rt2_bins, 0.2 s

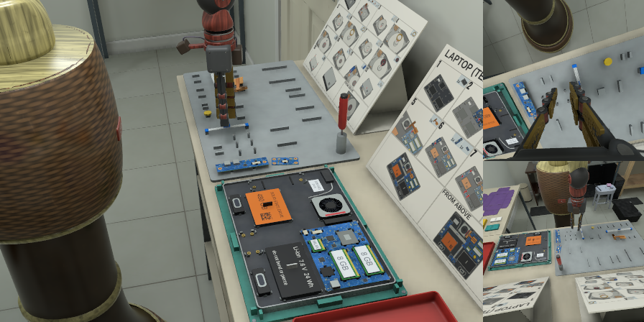R 432 91 928, 0 -1 -100, 17 99 -1, 28. Camera 384 -1005 1539, 6 82 -56, 99 -10 -5

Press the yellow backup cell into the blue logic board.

0 114 166 127 129 130 150 201
